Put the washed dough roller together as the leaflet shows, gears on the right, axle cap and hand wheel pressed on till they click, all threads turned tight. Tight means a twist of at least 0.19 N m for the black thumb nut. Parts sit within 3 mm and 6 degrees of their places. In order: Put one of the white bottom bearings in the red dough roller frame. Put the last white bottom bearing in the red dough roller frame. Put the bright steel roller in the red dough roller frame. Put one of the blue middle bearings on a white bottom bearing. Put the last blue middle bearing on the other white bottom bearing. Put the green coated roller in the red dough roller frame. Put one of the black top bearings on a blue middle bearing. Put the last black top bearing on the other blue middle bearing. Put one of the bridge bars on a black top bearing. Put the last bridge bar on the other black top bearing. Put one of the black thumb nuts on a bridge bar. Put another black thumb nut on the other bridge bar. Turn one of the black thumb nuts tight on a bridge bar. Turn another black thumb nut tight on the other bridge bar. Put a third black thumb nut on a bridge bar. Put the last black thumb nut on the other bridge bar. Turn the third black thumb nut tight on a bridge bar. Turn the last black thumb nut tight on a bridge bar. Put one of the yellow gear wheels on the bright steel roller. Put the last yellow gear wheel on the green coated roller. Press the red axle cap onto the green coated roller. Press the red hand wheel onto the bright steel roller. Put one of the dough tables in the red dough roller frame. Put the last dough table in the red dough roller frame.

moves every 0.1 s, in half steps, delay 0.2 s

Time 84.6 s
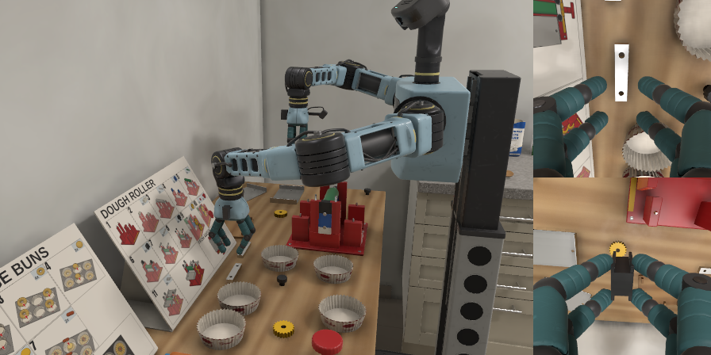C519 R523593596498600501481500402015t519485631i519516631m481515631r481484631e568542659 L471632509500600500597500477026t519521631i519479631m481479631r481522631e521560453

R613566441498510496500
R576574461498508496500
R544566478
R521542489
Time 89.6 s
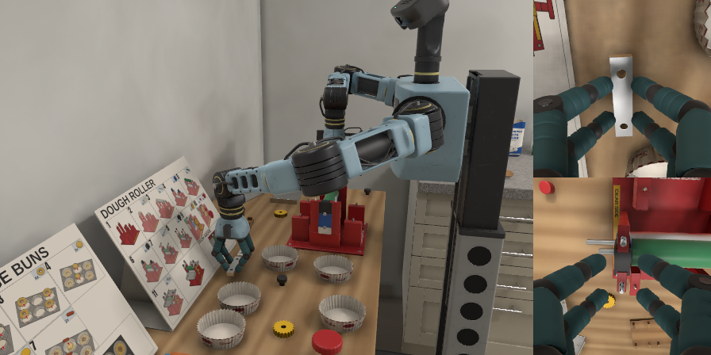C519 R544607584500600501478501403026t519479631i519521631m481522631r481479631e565546657 L471641510499600500596501474014t519515631i519485631m481486630r481517631e520564454

L571354538499558499500
L580354540499564499500
L588362546498570496500
L606386553500580497500
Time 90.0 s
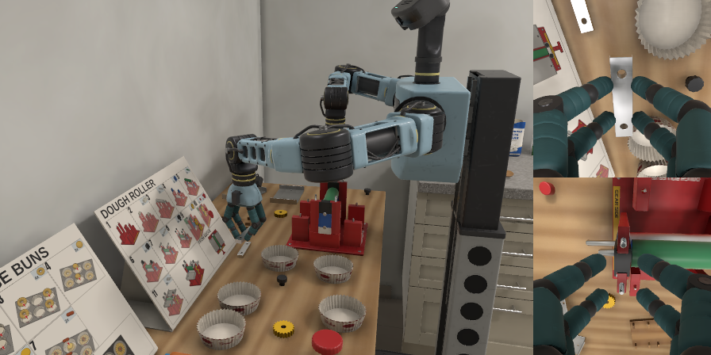C519 R544607584500600501478501403026t519479631i519521631m481522631r481479631e565546657 L481619515499600500585501448014t519515631i519485631m481486630r481517631e523555450

L623414564497590497500
L639448573499598499500
L648474578499602499500
L654492578500604497500
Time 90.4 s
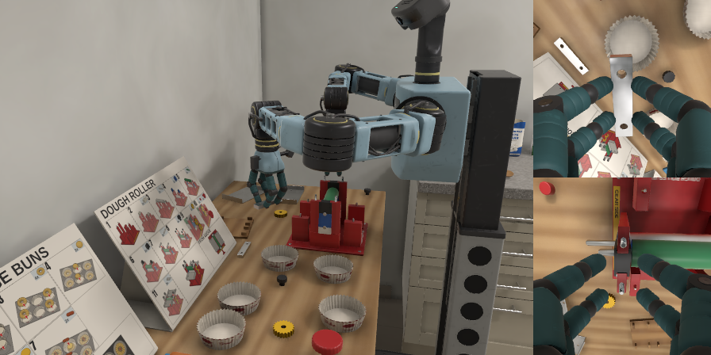C519 R544607584500600501478501402026t519479631i519521631m481522631r481479631e565546657 L498604524499600500554501416014t519515631i519485631m481486630r481517631e522551451

L654498578500604497500e462490568
L645504573500598497500e460492580
L629508564500586497500e463494582
L596518547500562497500e472502569
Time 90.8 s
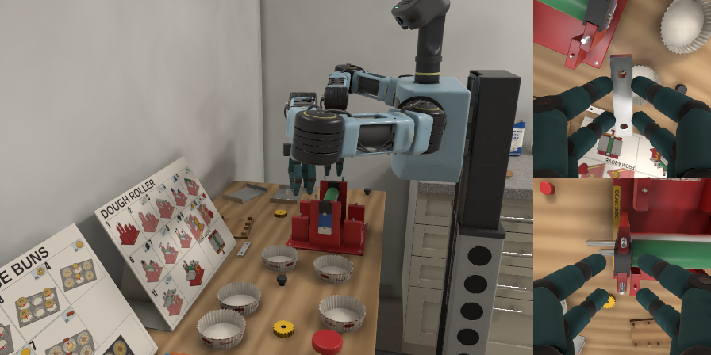C519 R544607584500600501478501403026t519479631i519521631m481522631r481479631e565546657 L521603536499600500502500400014t519515631i519485631m481486630r481517631e517549460

L559526527500538497500
L529524513
hold
hold
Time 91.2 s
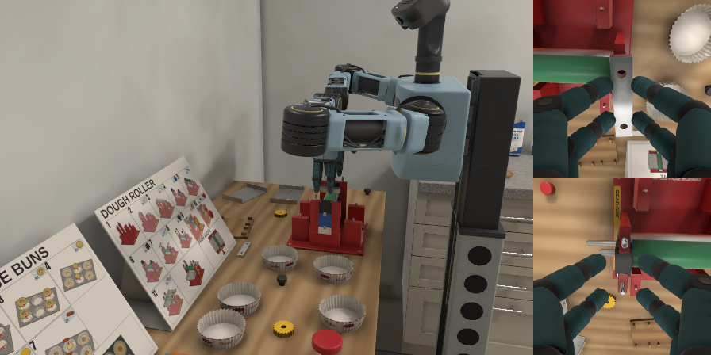C519 R545607584500600501478501402026t519479631i519521631m481522631r481479631e565546657 L533606542499600500475499403014t519515631i519485631m481486630r481517631e513550469

hold
hold
L503504503500506500500
L503510503500510497500
L503518503500510497500
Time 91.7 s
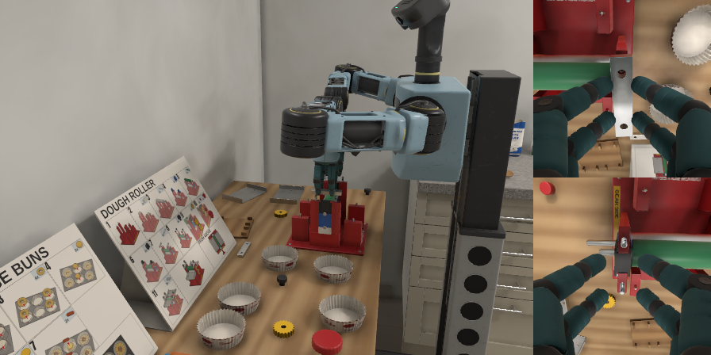C519 R545607584500600501478501402026t519479631i519521631m481522631r481479631e565546657 L533607543500600500473500404014t519515631i519485631m481486630r481517631e513551469

L501522501
L503526500500504500500
L503524500
L503516500
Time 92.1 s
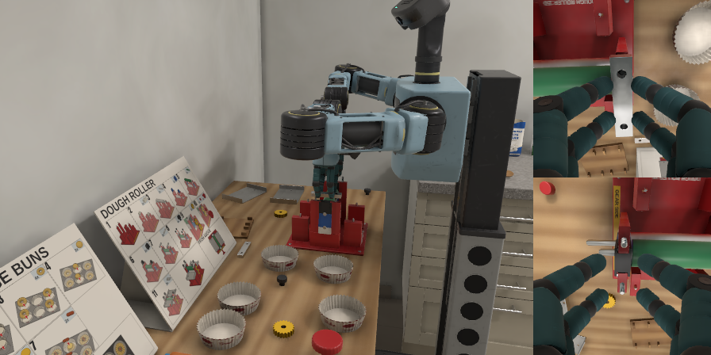C519 R544607584500600501478501403026t519479631i519521631m481522631r481479631e565546657 L533611543501600500469500405014t519515631i519485631m481486630r481517631e513552470

hold
hold
hold
hold
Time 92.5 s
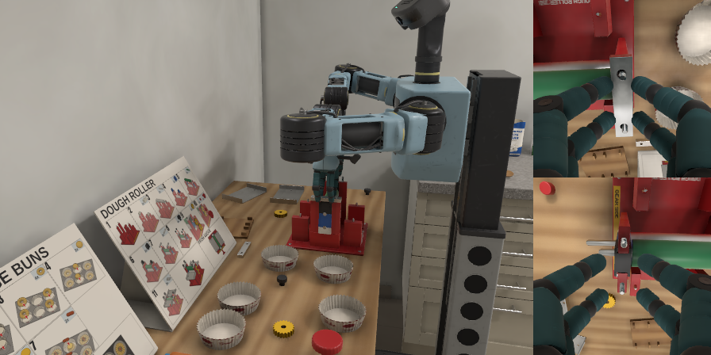C519 R544607584500600501478501403026t519479631i519521631m481522631r481479631e565546657 L533613543501600500469500405014t519515631i519485631m481486630r481517631e512553470

L501502499t500498499i500503499m500502499r500497499
Lt500499500i500501500m500499500r500499500
Lt500502500i500498500m500498500r500502500
L503498500t500505500i500496500m500496500r500505500
L501484499t500505500i500495500m500496500r500505500
L494468500500494500500t500504500i500497500m500496500r500502500
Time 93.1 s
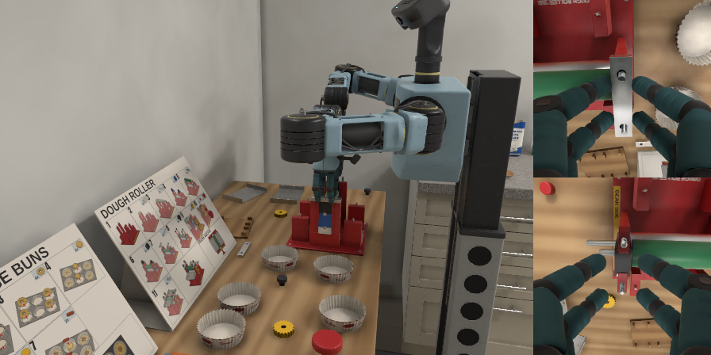C519 R545607584500600501478501402026t519479631i519521631m481522631r481479631e565546657 L533613543501600500469500405019t519517631i519483631m481484631r481519631e513554470

L459462498499466501500i500498500m500497500r500501500
L416464497499434501500m500497500
L371476496499400501500i500499500e509486476
L341488493500380503500
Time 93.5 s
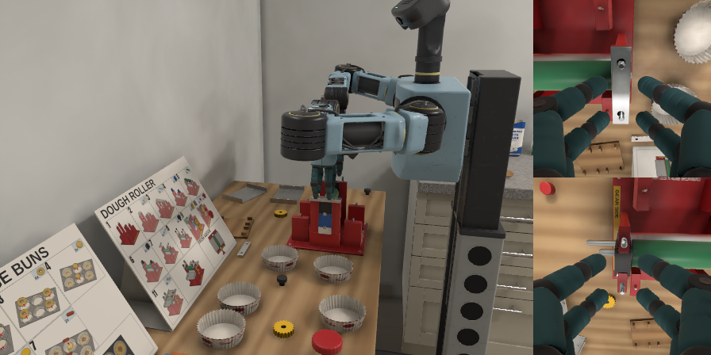C519 R545607584500600501478501403026t519479631i519521631m481522631r481479631e565546657 L529608543501600499482500402026t519521631i519479631m481480631r481521631e513552468

L327502491500368503500
L324520491500364503500
L340556492500368503500
L358592492500378503500e489534530
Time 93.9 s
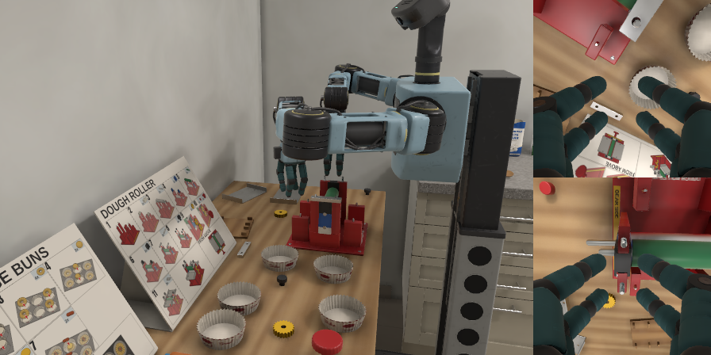C519 R544607584500600501478501403026t519479631i519521631m481522631r481479631e565546657 L503608542501600500547499412027t519521631i519479631m481479631r481522631e514551467

L382616493499394504500
L402622492499410504500
L428602493499432504500
L452576497500452506500
